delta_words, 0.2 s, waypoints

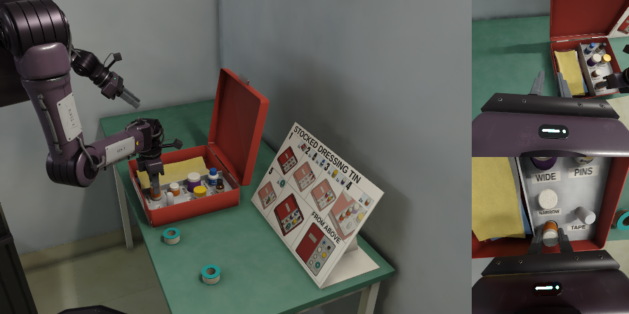R -263 797 1159, 0 100 0, 40 0 -92, 29. L -350 605 1404, 69 71 12, 18 0 -98, 24. Base. Camera 868, 0 51 86, 100 0 0

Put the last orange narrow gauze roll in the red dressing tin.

R down 3 close 29 L right 0 B500500500
